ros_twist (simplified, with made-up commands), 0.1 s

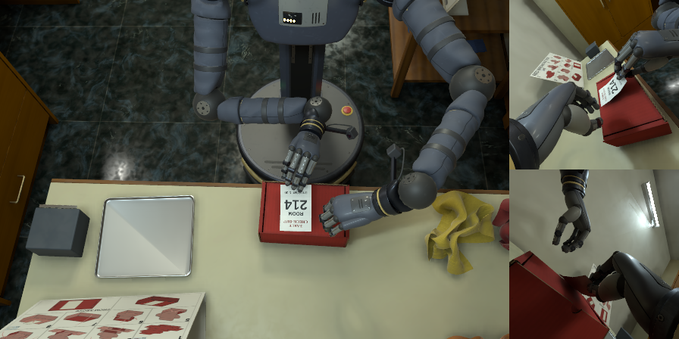R 549 6 122, 84 -32 -44, 48 5 88, 0, tips 15 39 124, 20 51 126, 4 50 125, -13 47 122, -27 49 110. L 633 96 143, 2 -21 -98, -13 97 -21, 16, tips 15 -31 125, 21 -62 125, 4 -62 125, -12 -63 122, -27 -65 109. Base. Camera 1015 6 1218, -42 -9 -90, -7 100 -7

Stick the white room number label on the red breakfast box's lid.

right_twist: {linear: {x: -0.008, y: -0.002, z: -0.039}, angular: {x: 0.00, y: 0.29, z: 0.00}}
right_gripper: {position: 0.000}
right_thumb: {thumb_x: 0.000, thumb_y: 0.000, thumb_z: 0.000}
right_index: {index_x: 0.000, index_y: 0.000, index_z: 0.000}
right_middle: {middle_x: 0.000, middle_y: 0.000, middle_z: 0.000}
right_ring: {ring_x: 0.000, ring_y: 0.000, ring_z: 0.000}
right_little: {little_x: 0.000, little_y: 0.000, little_z: 0.000}
left_twist: {linear: {x: 0.000, y: 0.000, z: 0.000}, angular: {x: 0.00, y: 0.00, z: 0.00}}
left_gripper: {position: 0.016}
left_thumb: {thumb_x: 0.000, thumb_y: 0.000, thumb_z: 0.000}
left_index: {index_x: 0.000, index_y: 0.000, index_z: 0.000}
left_middle: {middle_x: 0.000, middle_y: 0.000, middle_z: 0.000}
left_ring: {ring_x: 0.000, ring_y: 0.000, ring_z: 0.000}
left_little: {little_x: 0.000, little_y: 0.000, little_z: 0.000}
cmd_vel: {linear: {x: 0.000, y: 0.000}, angular: {z: 0.00}}
